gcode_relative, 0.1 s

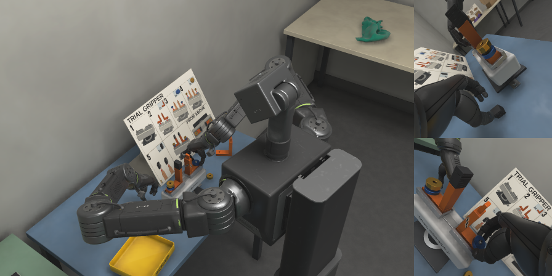R 438 -59 891, 0 0 -100, 94 34 0, 23, tips 13 21 105, 20 57 105, 5 57 105, -8 34 55, -18 33 50. L 480 138 826, 0 0 -100, -17 99 0, 28, tips 12 -19 104, 20 -60 105, 6 -59 105, -8 -34 55, -18 -33 49. Base. Camera -456 753 2035, 55 -53 -65, -70 -71 -1

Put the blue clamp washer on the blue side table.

T1 G91 G1 X0.1 Y-0.1 Z9.3 A0.0 B0.0 C0.0 S7.4
T1 M100 (thumb) -1.0 -1.1 0.1
T1 M100 (ring) 0.0 0.0 -1.4
T2 G91 G1 X0.0 Y0.0 Z0.0 A0.0 B0.0 C0.0 S28.1
